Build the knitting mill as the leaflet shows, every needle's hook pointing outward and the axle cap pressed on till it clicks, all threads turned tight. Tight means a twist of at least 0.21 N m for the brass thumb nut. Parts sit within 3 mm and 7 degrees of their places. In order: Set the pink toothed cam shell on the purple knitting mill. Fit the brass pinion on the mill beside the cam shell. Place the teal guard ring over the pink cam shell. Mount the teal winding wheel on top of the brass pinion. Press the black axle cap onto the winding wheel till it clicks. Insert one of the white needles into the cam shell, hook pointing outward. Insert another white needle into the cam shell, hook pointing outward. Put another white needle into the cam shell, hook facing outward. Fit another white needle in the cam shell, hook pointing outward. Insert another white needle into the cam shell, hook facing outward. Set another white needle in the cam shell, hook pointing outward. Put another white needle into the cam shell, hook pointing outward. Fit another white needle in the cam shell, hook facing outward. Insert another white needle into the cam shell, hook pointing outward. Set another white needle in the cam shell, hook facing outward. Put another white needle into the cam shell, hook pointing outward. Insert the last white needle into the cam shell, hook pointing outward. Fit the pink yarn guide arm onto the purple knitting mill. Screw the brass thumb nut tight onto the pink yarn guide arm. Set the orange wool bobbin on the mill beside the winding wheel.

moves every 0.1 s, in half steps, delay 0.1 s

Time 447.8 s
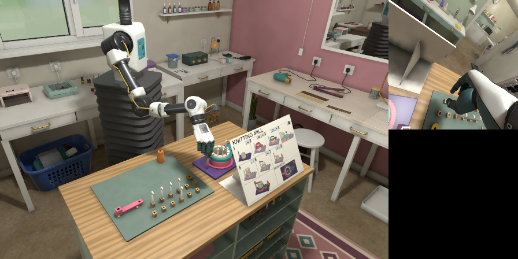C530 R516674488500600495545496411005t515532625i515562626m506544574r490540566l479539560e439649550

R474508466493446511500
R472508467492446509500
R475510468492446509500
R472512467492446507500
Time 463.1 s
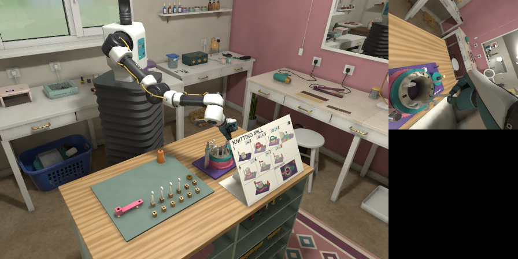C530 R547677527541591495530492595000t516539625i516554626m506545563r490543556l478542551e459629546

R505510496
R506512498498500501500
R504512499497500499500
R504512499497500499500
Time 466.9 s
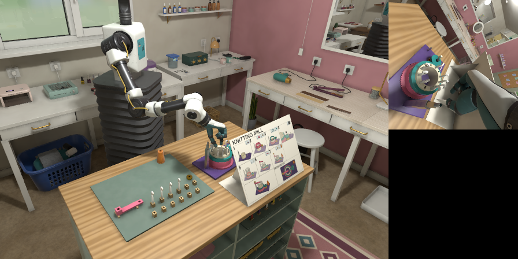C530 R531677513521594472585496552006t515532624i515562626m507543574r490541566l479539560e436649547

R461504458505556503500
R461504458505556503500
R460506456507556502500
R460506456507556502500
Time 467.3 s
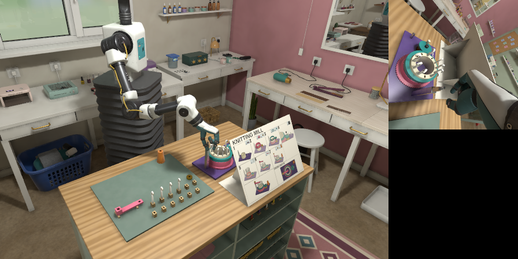C530 R520677503506595471600496508006t515532624i515562626m507543574r490541566l479539560e427653547

R458506457507556502500
R460506456506556500500
R460508456506556500500
R460508456506556500500
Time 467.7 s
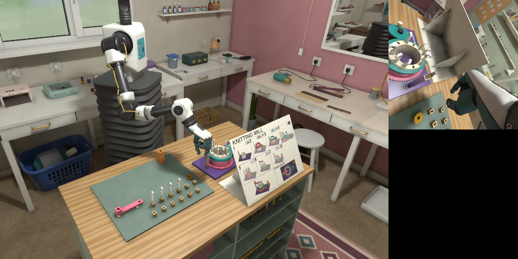C530 R510678494494597476594497466006t515532624i515562626m507543574r490541566l479539560e422654546

R458508457506554498500
R458508457504554499500
R458508455504556499500
R460506454505558496500
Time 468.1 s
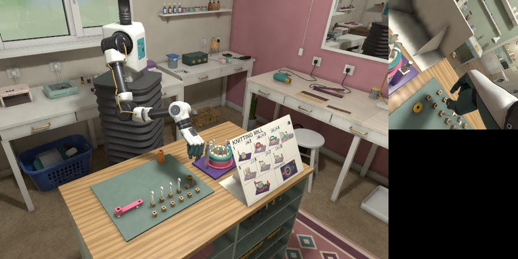C530 R501679487488598483576498435006t515532624i515562626m507543574r490541566l479539560e421654544

R458506455504556494500
R458508457504554494500
R456510456503556497500
R458510455503556497500
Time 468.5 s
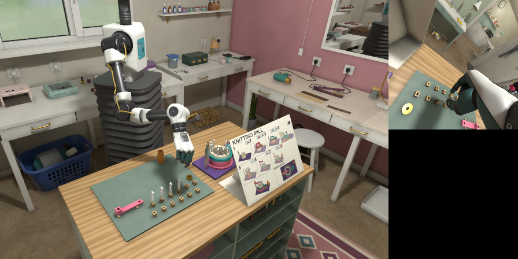C530 R490680477487599493537498407006t515532624i515562626m507543574r490541566l479539560e420651540

R458510457503556495500
R456510458502556493500
R456510456500556494500
R456510456501556496500
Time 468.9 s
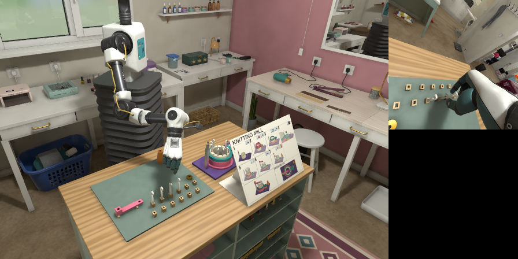C530 R480682468490600499496499400006t515532624i515562626m507543574r490541566l479539560e421648537

R458512455501556496500
R458512457498554494500
R456512458498554494500
R457514460498554494500
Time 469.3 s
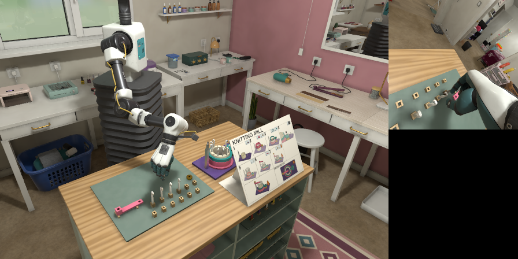C530 R472684461495600501460499408006t515532624i515562626m507543574r490541566l479539560e423645534

R459516459496552495500
R464518461497548497500
R470520468497540497500
R482530477499526498500
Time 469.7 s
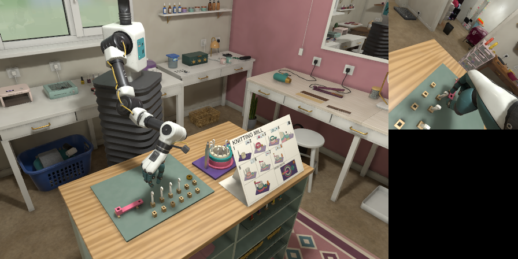C530 R463687453499600501429500430006t515532624i515562626m507543574r490541566l479539560e427640530

R491540484500514500500
R499538490500506500500
R504530494
R504516494
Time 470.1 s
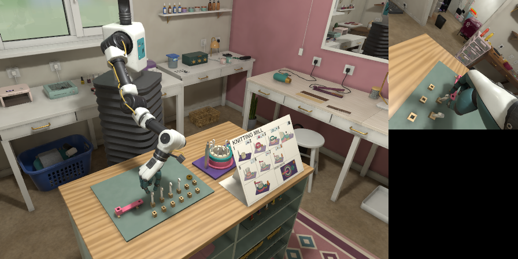C530 R461694451500600501422500437006t515532624i515562626m507543574r490541566l479539560e432637530

hold
R504504492
hold
R504504494
hold
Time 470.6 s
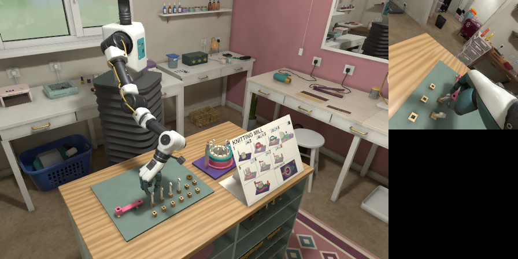C530 R461695451500600500423500437006t515532624i515562626m507543574r490541566l479539560e433637530

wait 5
R504506492
hold
R504504492
hold
hold
hold
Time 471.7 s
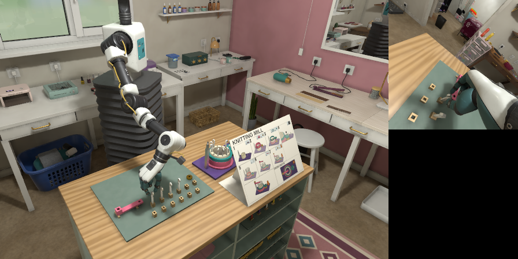C530 R461695451500600500423500437006t515532624i515562626m507543574r490541566l479539560e433637530

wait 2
Rt500504500i501494500
hold
Rt500504500i501494500
Rt500504500i501494500
Rt499504500i500494499
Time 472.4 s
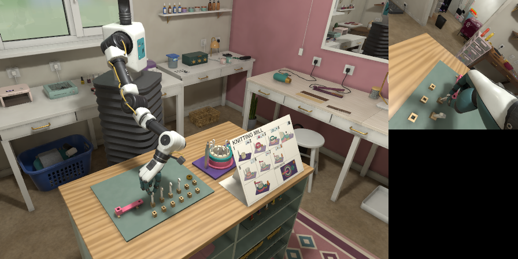C530 R461695451500600500423500437000t516536624i516555626m507543574r490541566l479539560e433637530

Rt499504500
Rt500504498i501495498l500500499
Rt501508497i501491497m500500497r500500497l500500498
Rt502509497i502490497l501500497
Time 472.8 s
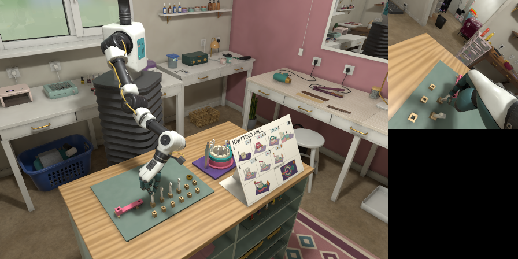C530 R461695451500600500423500437000t515537624i516553626m507543574r490541566l478539559e433637530

Rm500500497r500500497l501501497
Rm500500497r500500497
Rm500500497l501501498
Rt501509497m500500497r500500497l500500498
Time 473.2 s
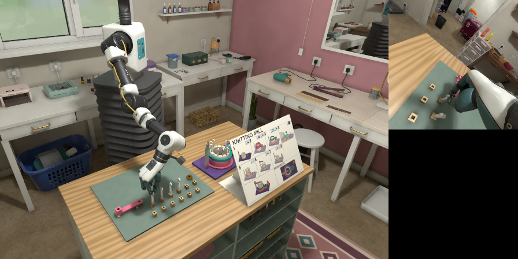C530 R460695451500600500423500437000t515537624i517552626m507543570r490541562l479540556e433637530

R504492494
R504468494m500500497r500501497l500500498
R504440494
R506416498m500500497r500501498l500501498
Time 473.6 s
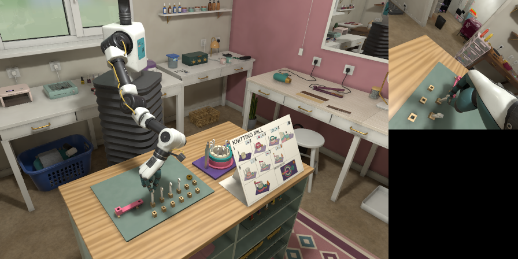C530 R461690451500600500423500437000t515537624i517553626m507544566r490541558l479540553e432637529

R518406509500496500500
R536412526501488502500m500501498r500501498
R554426543501482502500
R567442556499478503500m500501499r499501499l500501499
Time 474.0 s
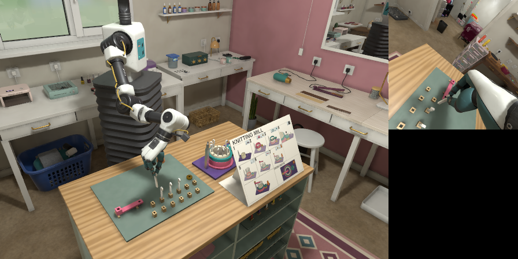C530 R467668457500600500428499431000t515537624i517553626m507544563r490542556l478541552e429637528

R576458563499476503500
R579468566501476502500
R580478568500474500500
R580486570498472501500
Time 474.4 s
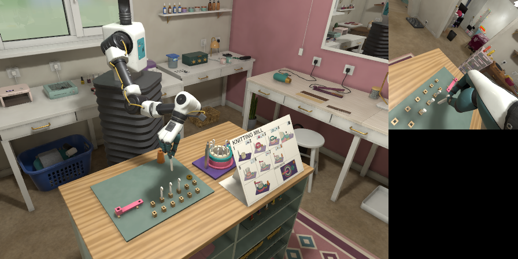C530 R483660472499600498442498418000t515537624i517553626m507545563r490543556l478542551e438640537

R580490570499474503500
R581492572501474502500
R581498572500472500500t503508498
R583500571498472501500
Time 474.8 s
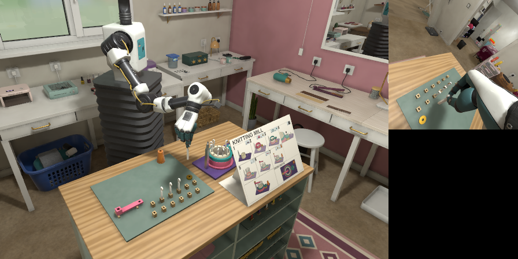C530 R501658489498600497460496408000t515537624i517553626m507545563r489543556l478542551e449642550

R580504570498472501500
R583506571498472501500
R581510572498474501500
R583510571497472499500
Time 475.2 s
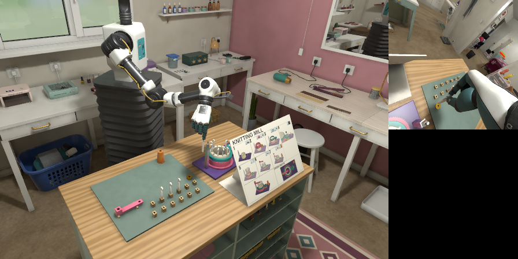C530 R516659503498600495477495403000t517537625i517553626m507545563r489543556l478542551e455642560

R580512570497472499500t501509497i501492497
R581516572500472500500
R579518573500474500500
R578522569497474499500
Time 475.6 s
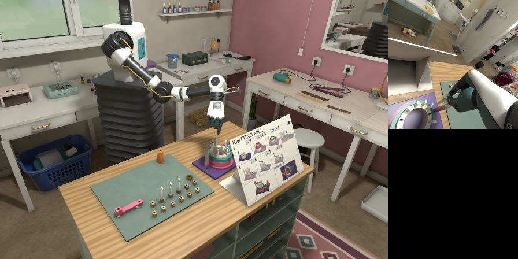C530 R533661519499600494498494400000t516538624i517553626m507545563r489543556l478542551e463639573

R571528563497476499500
R559534550499480498500
R540540533499486498500
R519550513
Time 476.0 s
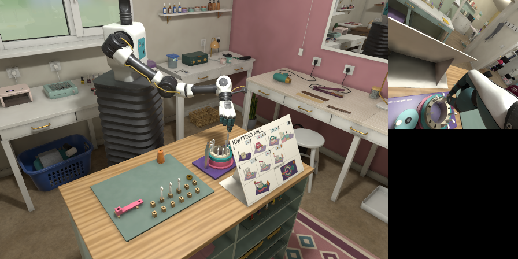C530 R547668533500600492515492401000t516538624i517553626m507545563r489543556l478542551e468634582

R504548501
R501538496502500499500
R501524496
hold
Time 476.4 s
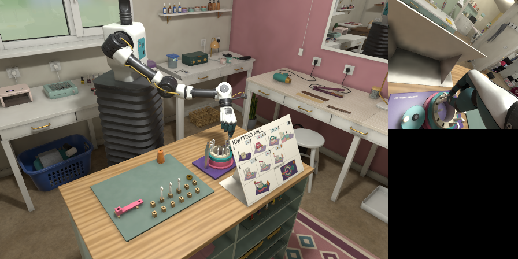C530 R548676533501600492515492402000t516538624i517553626m507545563r489543556l478542551e467635582

R501504497
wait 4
R502500499
hold
hold
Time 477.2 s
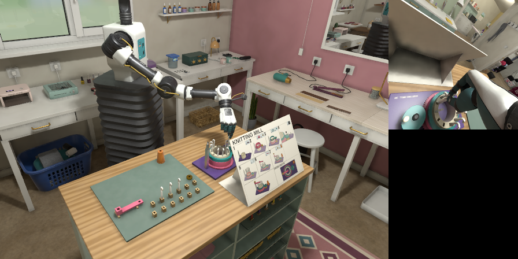C530 R548676533501600492515492401000t516538624i517553626m507545563r489543556l478542551e467635582

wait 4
R503502497500496500500
R505502496500494500500
R505502496500496500500
R503502497
